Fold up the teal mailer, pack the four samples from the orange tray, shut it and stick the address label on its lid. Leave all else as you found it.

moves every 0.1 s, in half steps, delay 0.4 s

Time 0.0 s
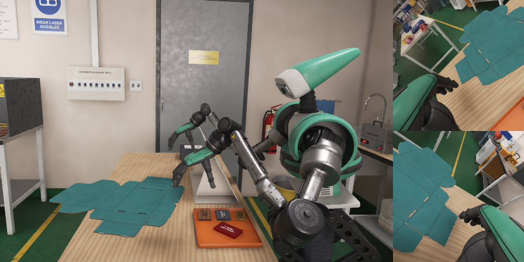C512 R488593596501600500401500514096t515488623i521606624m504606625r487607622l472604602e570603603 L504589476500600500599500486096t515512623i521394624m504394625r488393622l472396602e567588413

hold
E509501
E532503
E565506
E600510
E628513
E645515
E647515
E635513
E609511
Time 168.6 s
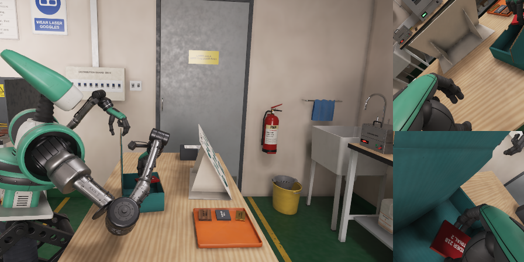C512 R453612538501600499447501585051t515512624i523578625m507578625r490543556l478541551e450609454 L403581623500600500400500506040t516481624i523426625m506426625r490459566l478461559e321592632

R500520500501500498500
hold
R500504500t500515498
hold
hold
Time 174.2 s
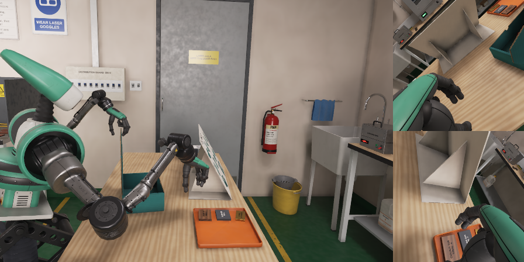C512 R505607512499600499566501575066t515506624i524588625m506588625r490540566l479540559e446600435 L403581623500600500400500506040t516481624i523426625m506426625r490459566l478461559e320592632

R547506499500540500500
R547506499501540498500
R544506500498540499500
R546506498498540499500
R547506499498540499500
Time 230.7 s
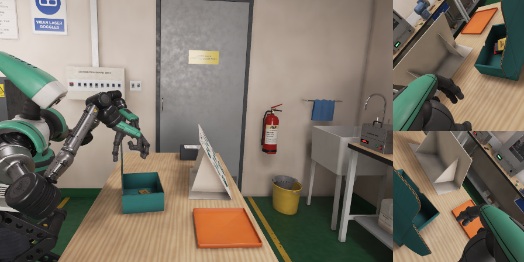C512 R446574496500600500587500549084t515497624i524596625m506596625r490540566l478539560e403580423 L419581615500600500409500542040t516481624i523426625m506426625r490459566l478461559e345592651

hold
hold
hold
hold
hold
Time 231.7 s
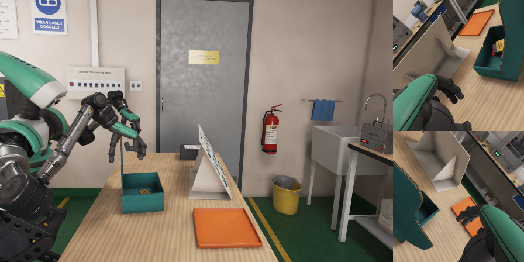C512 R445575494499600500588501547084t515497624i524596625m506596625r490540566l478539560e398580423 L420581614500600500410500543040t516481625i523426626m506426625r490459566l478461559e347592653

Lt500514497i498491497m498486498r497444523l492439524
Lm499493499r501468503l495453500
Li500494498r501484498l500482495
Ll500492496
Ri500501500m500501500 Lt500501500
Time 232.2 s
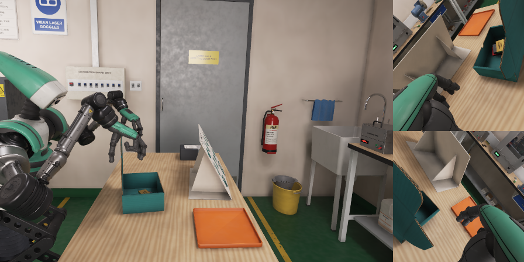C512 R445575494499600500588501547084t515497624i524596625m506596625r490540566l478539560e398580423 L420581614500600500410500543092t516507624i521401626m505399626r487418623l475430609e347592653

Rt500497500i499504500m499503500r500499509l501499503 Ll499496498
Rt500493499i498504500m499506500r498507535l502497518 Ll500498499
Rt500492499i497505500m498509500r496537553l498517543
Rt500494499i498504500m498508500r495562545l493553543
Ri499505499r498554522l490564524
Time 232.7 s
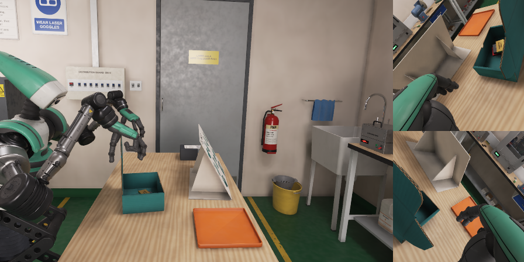C512 R445575494499600500588501547084t515497624i524597625m506596625r490540566l478539560e398580423 L420581614500600500410500543096t515512623i521397625m504394626r488394621l472397603e347592653

Rt500499500r502535502l495545503
Rr502515498l499521493
Rt500506502i500498501m500498500r501501499l501493502 Lt500498500i500501500m500501499r500502500l500501501
R488496506500510500500t500511501i500492501m500493500r500491500l501494503e500488498 L498494481500488500500t500493501i500506500m500507499r500508500l500505503
R475492513500524498500t500511501i500489501m500488500r500488500l501495503e504476499 L495486460500474500500t500488501i500510500m500512500r500512500l500508504e512482503
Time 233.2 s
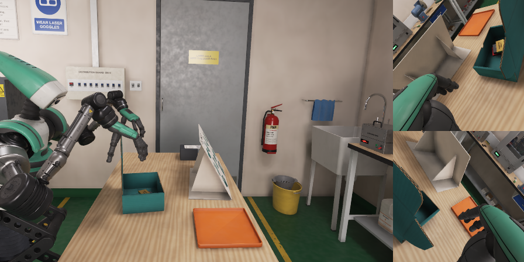C512 R445575494499600500588501547096t515488623i521604625m504606625r486597623l472591608e398580423 L420581614500600500410500543096t515512623i521397625m504394626r488394621l472395602e347592653

R465496519500532498500t500511500i500488500m500488500r500489500l501495502e506470499 L492480443500466500500t500485501m500513500r500512500l501508504e517466506
R465510521500532498500t500510500i500489500m500488500r500489500l500490502e508474502 L493480441500464500500t500486500i500509499m500513500r500512500l501508504e521458505
R474532523500524498500t500511500i500489500m500488500r500489500l500489501e500490498 L495480441500464500500t500487500i500511500m500512500r500512500l501507503e533458499
R485554521500514498500t500511500i500488500m500488500r500489500l500488500e491506494 L495480441500464500500t500486500i500512500m500512500r500512500l500509502e543458493
R494568517500506500500t500510500i500489500m500488500r500488500l500497500 L495480441500464500500t500488500i500512500m500512500r500512500l500511501e550458489
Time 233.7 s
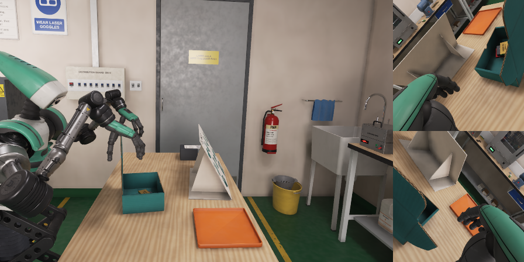C512 R442574496500600500593500538083t515499625i521596626m504597625r488595622l472593608e398578422 L420579609500600500406500533083t515503624i521406626m504403625r488403621l472402605e348590653

R497568514500502502500t500505500i500498500m500493500r500496500 L495482441500464500500t500497500i500501500m501500500r500505500l500509500e555456482
R498548510t500506500i500497500m500498500r500496500l500499500 L493488439500464498500t500489499i500505500m500502500r500505500l500508500e559456476
R499520506t500499500m500499500l500500499 L495496439500464498500t499500500m500503500l500502500e558454472
Rt500504500i500495500m500496500r500497500l500497500 L498522446500470498500t500498500i500505500m500505500r500503500l500504500e537462480
Rt501509498i500495499m500496499l500498500 L502548457500480498500i500501500m500501500e512474494
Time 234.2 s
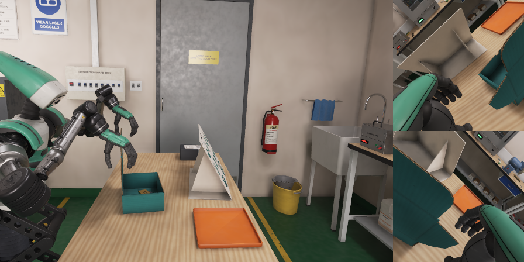C512 R437585501501600500597499523049t515514625i521578626m504579625r488577622l472579609e398577422 L418574594500600500400500502046t515483624i521422625m504422625r488422621l473416609e357580652

Rt500501500i500499500m500499500l500498500 L503568470500490498500t501489498i500506499m500501499e493486505
Rt500504500i500497500m500498500l500499500 L502572480t500501500i500501500m500501500e486496509
Rt499497500i500500501m500500501 L502550490t500502500m500502500
Rt500499500m500499500 L501522496
Ri500501500
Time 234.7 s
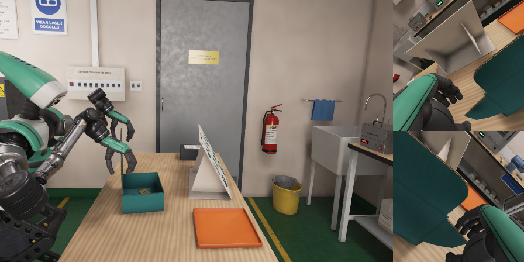C512 R437590502500600500597500524038t515521624i521574625m504575625r488575622l472577609e396578421 L418580581501600501403501477041t515480624i521425625m504424625r488425621l473423609e368570647

Rt500501501i500496500m500498500r500498500l500499500 Lt500499500i500502500m500501500r500502500l500502500
Rt500505500i500493499m500495500r500494500l500495500 Lt500496500i500505500m500504500r500505500l500505500
Ri500494500 Ll500505500
Rt500506500i500494500m500495500r500494500l500495500 Lt500496500i500505500m500504500r500505500l500505500
Rt500504500i500495500m500495500r500494500l500495500 Lt500497500i500505500m500504500r500505500l500505500
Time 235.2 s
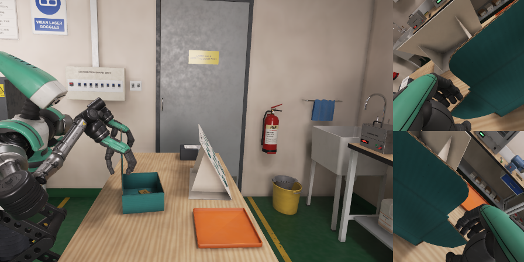C512 R437590502500600500597500524039t515520624i521574626m504574625r488574622l472577609e396578421 L418588579502600501403502476039t515480624i521427625m504425625r488425621l473423609e366570649

Rt500504500i500494500m500495500r500494500l500495500 Lt500497500i500505500m500504500r500505500l500505500
Rt500505500i500494500m500495500r500494500l500495500 Lt500497500i500505500m500504500r500505500l500505500
Rt500505500i500495500m500495500r500494500l500495500 Lt500497500i500505500m500504500r500505500l500505500
Rt500505500i500494500m500495500r500494500l500494500 Lt500497500i500505500m500504500r500505500l500505500
Rt500505500i500494500m500495500r500494500l501494500 Lt500496500i500506500m500504500r500505500l500505500
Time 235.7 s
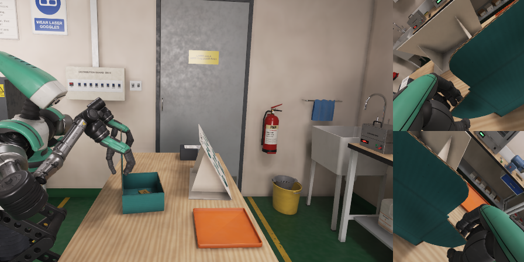C512 R437590502500600500597500524024t515526625i521564626m504567625r488566622l472570609e396578421 L418588579501600501403502477027t515475624i521434625m504431625r488433622l472431609e366570649

Rt500505500i500494500m500495500r500494500l501494500 Li500506500m500504500r500505500l500505500
Rt500505500m500495500r500494500l500494500 Lt499496500i500506499m500504500r500505500l500505500
Rt500505500i500500499m500494500l500495500 Lt499496500i500506499m500504500r500505500l500505500
Rt500505500m500494500l500495500 Lt500496500i500505500m500504500r500505500l500505500
Rt500505500 Lt500496500m500504500r500505500l500505500
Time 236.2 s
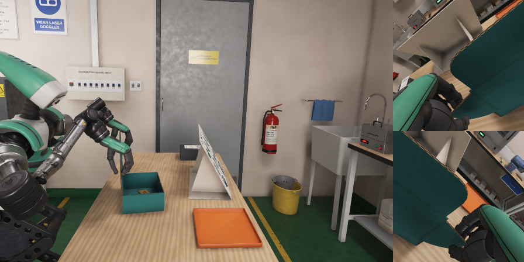C512 R437590502500600500597500524009t515533625i521556626m504559625r488556622l472561609e396578421 L418588579501600501403502477016t516471624i521442626m504437625r488440622l472439609e366570649

Rt500509497i500494499m500498499r500496499l500495500 Lt500496500m500504500
R500500500t502520491i499487496m501495496 Lt500496500m500504500
Rt503529485i499482493m501492494 Lt500501500m500504500
Rm501491494r500499500 Lt500499500i500502499m500502500r500501500
Rt503528486i497482492m500490495r500499500l500498500 Lt501490497i500508497m500501499r500504500l501503500
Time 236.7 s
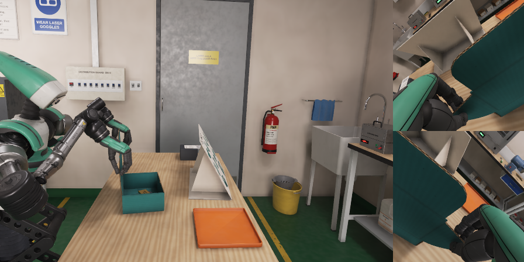C512 R437589502500600500597500524001t515538625i521555625m504553626r488551622l472554609e396578421 L418588579502600501403502477004t515465624i521449626m504443625r488448622l472446609e366570649

Ri493484493 Lt503477492i499513495m500503498
Rt502529486 Lt504468485i498517492m500506496
Lt504470486m500505497r501505497
Li497519491m500506497r501506497l500501500
Rt502530485i492484492
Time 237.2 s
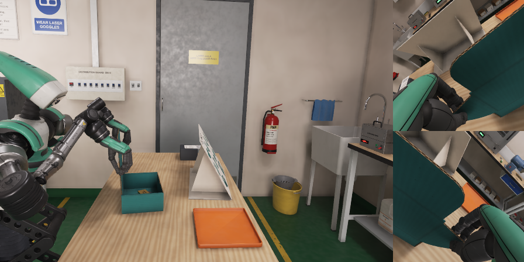C512 R437590502500600500597500523000t517540624i526551625m504553625r487547621l472550610e396578421 L418588579501600501403502477000t515464624i521450625m504448625r487451622l472449609e366570649

Lt504471486r501504498
Lm501506497
hold
R502500498500496500500 L500500500500504500500
R506500499500484498500 L506500501500516498500
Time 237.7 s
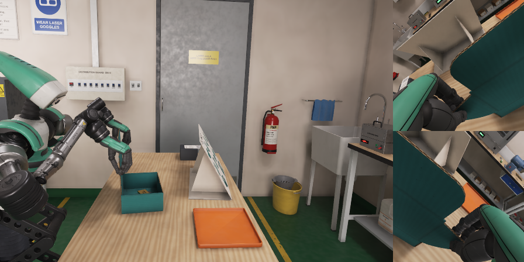C512 R437590502500600500597500524000t516540624i522552626m503553625r488547621l472549609e396578421 L418588579502600501403502477000t515461624i523449626m504448624r487453621l473451609e366570649

R510502500503472497500 L510502502501528496500i496520490
R510504502503466495500 L511504505501534496500
R512504503503466495500 L511504505499536496500
R513504505504464493500 L514504503499536494500
R513506507506462493500 L514506501498536491500i497522489r500501500
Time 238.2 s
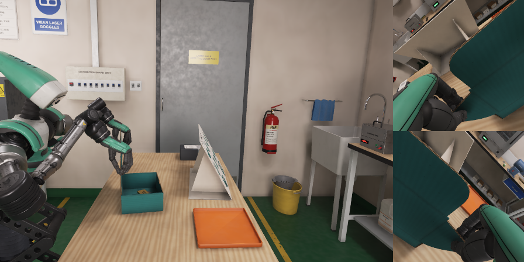C512 R438590502501600500595499530000t514541624i518553625m503552625r488547621l472549609e395578420 L419588579502600500401502483000t516461624i523449626m504448624r488454621l473451609e365570649

R513506507508462494500t504527486m502493496 L514506501498538489500
R512506509508462494500 L514506501496538489500t502472487i497523489
R512506509508462492500 L515504499496538489500
R512506511508462492500t504527487i502479491m501493497 L515504499496538489500
R511504513510462494500 L515506497494538488500
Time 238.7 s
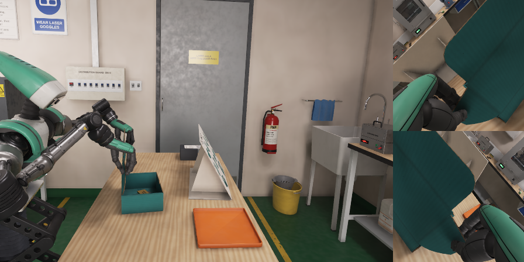C512 R441590503506600505581492558000t515541623i517554626m503551625r488547621l472549609e388576415 L423589580508600499401508513000t516460624i521448626m504449624r488454621l473451609e357573653

R509504516512462494500 L515506495492538488500
R506504518513460495500 L515506495492540490500
R507504516513460495500 L515506495492540490500e485504505
R509504516512460494500e514520509 L516506493492540488500t501473487r501503499
R509504516512460494500 L516506493491538488500
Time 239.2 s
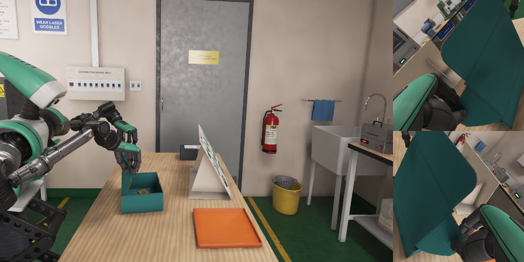C512 R444590505510599514559483579000t515541623i520554626m505552625r488547621l472549609e383574412 L426589579516598492412518544000t516460624i521448626m504449624r488454621l473451609e348575656

R507504516513464497500 L514506493490536490500
R507504516515466499500 L514506493487532493500
R507504516513466499500 L514506491487532493500
R506504518513466499500 L514506491487532493500
R504504517513468499500 L514508491488532491500i498522490
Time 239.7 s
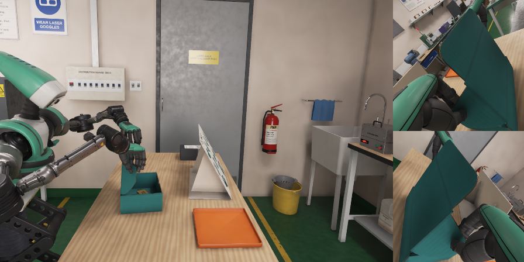C512 R446590509508596527529472592000t515541623i521553626m505552626r488547621l472549609e386578414 L430589577519596480433528569000t516461624i521448626m504448624r488454622l473451609e345576657

R505504515514468501500 L512508491487532493500
R503504515514468501500 L512508492487532495500
R505504513514468503500 L512508491486530497500
R503504513512468503500t504527488i498479490 L512508491486530497500
R503502513511468505500 L510508490484530496500
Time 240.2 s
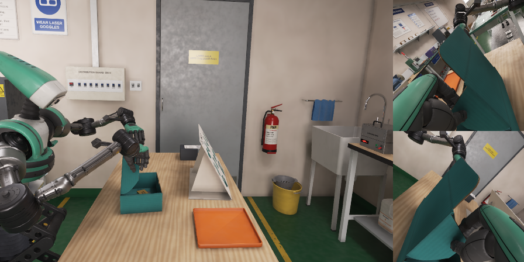C512 R448591513500593537503463593000t515541624i521553626m505553626r488547621l472549609e393587421 L433589574517593467455537581000t516461624i521447626m504448624r488453622l473451609e350581655

R503502513514470503500 L510508490484532496500
R509506512513472507500 L516512491485528501500
R528516513507484514500 L531522499488516509500
R544528514501494521500 L547536509488506518500
R552542514498500526500 L555550512488502524500
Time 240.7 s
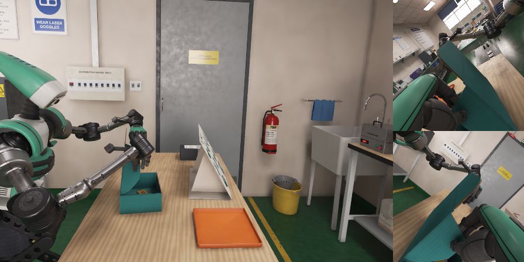C512 R448591516487590542480456587000t516540624i522554626m505553626r488547621l472549609e401593430 L434589572508590456478544587000t515461624i520446627m504448624r488453622l473451609e358587650

R552550514498500528500 L553560512490500526500t499473488m500507496r500502499
R547556511498500526500 L545564510490498526500
R537558508497500524500t498526487m500490494 L535568508491498523500t496473488m501508496r500499500e527516471
R529558507497502522500 L525568506491500521500t494474488m501507496r500501499e520518474
R521548507498502518500 L517560506492500517500e515518479
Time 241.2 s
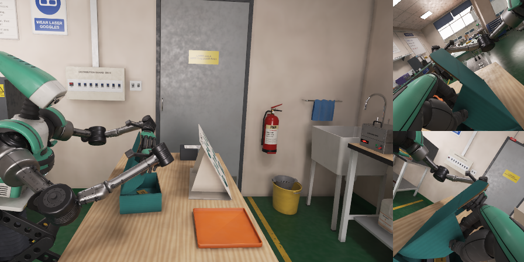C512 R456597519469586541479452585000t519541624i522554626m505553626r488547621l472549609e410595443 L443595572491586450480548585000t518461624i520444627m504447625r488455621l473451609e369590642

R514530503t494525488 L507542504t491474488e505516489
L502522502496498499500e494510499
Lt489474488
Rt493525488
Lt488474488m501508495
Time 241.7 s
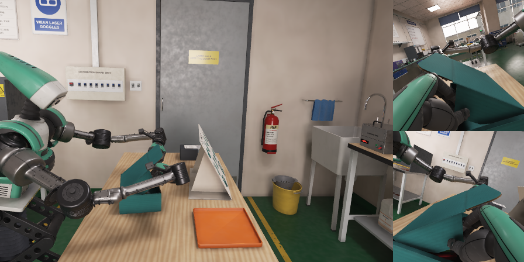C512 R463610521451579536489453588000t522541624i522553626m505553626r488547621l472549609e415596455 L450608574473579445470547583000t522461624i519445627m504447625r488457620l473451609e378593634

Rt496513495i498489496m500495497
R504500499t501500500i500499500m500499500 Lt487474488
R506500499t500499500i500501500m500501500r500501500l500501500
R506498499t500499500i501501500m500502500r500502500l500502500
R524492495503508495500t499499499i500501499m500503499r500503500l500503500 Lt488474487i499525489
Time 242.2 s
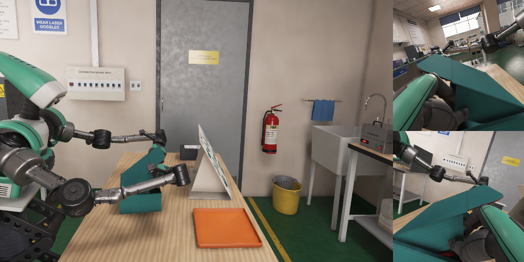C512 R463611521451579536489453588000t521541624i522554626m505553626r488547621l472549609e416596456 L451608574473579445470547583000t521461624i519445627m505447625r488457620l473451609e378593633

R556482486501520488500t499499500i500502500m500503500r500504500l500504500
R570476461500526484500t496493500i500509499m500509500r500513500l500513500e509466488
R558474425498522483500t494489500i500512498m500511499r500517501l500518500
R533470409496516489500t495495500i499504499m499505499r500508500l500508500
R512458419497510495500t496493500i499505500m499506499r500509500l500509500
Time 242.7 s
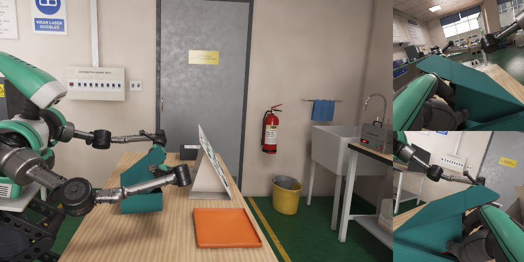C512 R466610521454580539491452587005t523536624i522557626m505556626r488549621l472551609e416595456 L450608574473579445469548582000t518461624i521446627m505448625r488457620l473451609e378593633

R500448447498510500500t498491500i499507501m499509500r500510500l501510500
R489446477498510500500t499485500i500513500m500514500r500517500l500513500
R482450496497518495500t499482500i500516500m500515500r500513501l500517500
R476452505494526490500t500481500i500517500m500516500r500517500l500518498
R472452506495532487500t500481500i500518500m500518500r500516500l500518496e451498425
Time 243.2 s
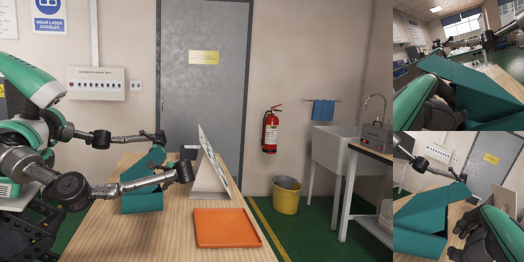C512 R477602503468584543500454589024t516528624i521567625m504566625r487565621l472567610e416588450 L450608574473578444469548582000t518461624i522446627m505448625r488457620l473451609e377593633

R472450508496534483500t500483500i500517500m500519500r500517499l500515495
R473452510496536483500m500513500r500512499
R472452514493536484500r500509500
R473458519493536486500
R472460522495538487500r500502500
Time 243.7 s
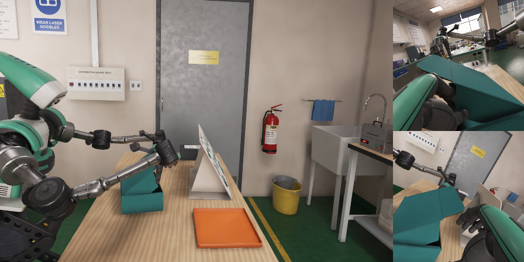C512 R473589503484588545515458589076t515501624i521593626m504591625r487591622l472594607e409588437 L450608574473578444469548582000t518461624i522446627m505448625r488457620l473451609e377593633

R473466531494538490500
R473472539494538492500
R473480547493538496500
R473486555492538498500
R473492564493538503500
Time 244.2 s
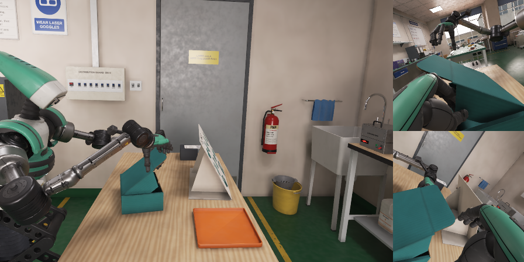C512 R468579506507591541535459584094t515492624i521601626m504601625r487602622l472601604e397583423 L450608574473578444469548582000t518461624i522446627m505448625r488457620l473451609e377593633

R476498570495540505500
R475502574494540507500
R476504577494540507500
R476504577494538507500
R476504577492538506500e567482595
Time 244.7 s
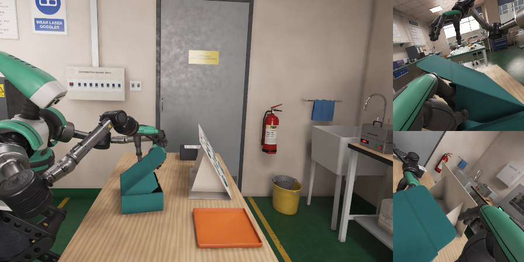C512 R461575520522593528562464569093t515492624i521601626m504601625r487602621l472601604e399578423 L450608574473578444469548582000t518461624i522446627m505448625r488457620l473451609e377593633

R474504576492540506500
R474506576492540506500
R477514573494536507500
R483530566494532507500
R489546549497524505500
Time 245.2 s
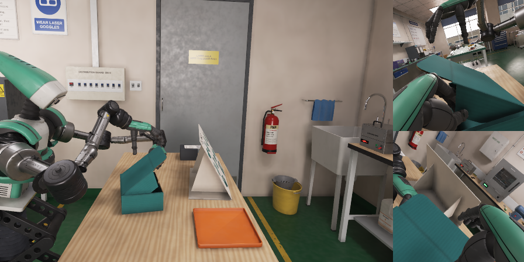C512 R455576538523596515584472546094t515492624i521601626m504601625r487602621l472601604e415577442 L450608574473578444469548582000t518461624i522446627m505448625r488457620l473451609e377593633

R498558526497514503500
R503550507 Lt495487495i499512496m500504498
R502528500 L502506498t500501500i500501500m500501500
L502504498i499500500m500499500r500499500l500499500
L502502498t498501500i499500499m500498500r500498500l500498500
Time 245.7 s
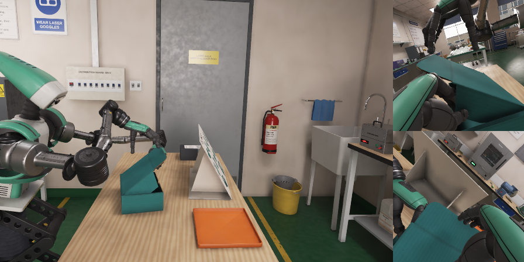C512 R451582553521598506595478523093t515492624i521601626m504601625r487602621l472601604e424574466 L450608574473578444469548582000t518461624i522446627m505448625r488457620l473451609e378594633

L520496513501498496500t498501500i500497500m500497500r500497500l500497500
R500502498 L547486537501496496500t498501499i500499499m500496500r499496500l500496500
L550478569503494497500t496506499i500491498m500491500r500490501l500490500
L522476593503494495500t495510499i500486496m500489500r499480502l499486501
L484478599505490495500t495503500i500493496m499497501r500492501l500494500
